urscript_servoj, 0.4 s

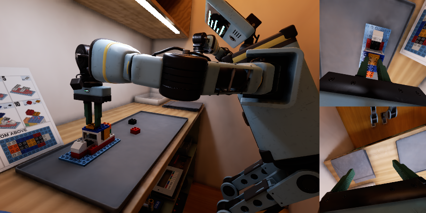R joints 151 46 -90 113 -59 102 -110, 401 -201 1126, -1 0 -100, 0 100 0, 110. L joints 115 64 -80 74 86 -98 -73, 543 522 943, -1 0 -100, 99 15 -1, 25. Torso joints 387. Camera 115 890 1125, 43 -87 -22, -89 -46 6
servoj([2.6430, 0.8091, -1.5773, 1.9795, -1.0269, 1.7828, -1.9125]) # right
rq_move(0) # right
servoj([2.0150, 1.1227, -1.3888, 1.2865, 1.5076, -1.7024, -1.2660]) # left
rq_move(198) # left
set_torso([0.387])

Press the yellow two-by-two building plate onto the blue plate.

servoj([2.6413, 0.8027, -1.5788, 1.9724, -1.0286, 1.7830, -1.9141]) # right
servoj([1.9815, 1.1205, -1.3913, 1.2789, 1.5038, -1.6672, -1.2714]) # left
rq_move(221) # left
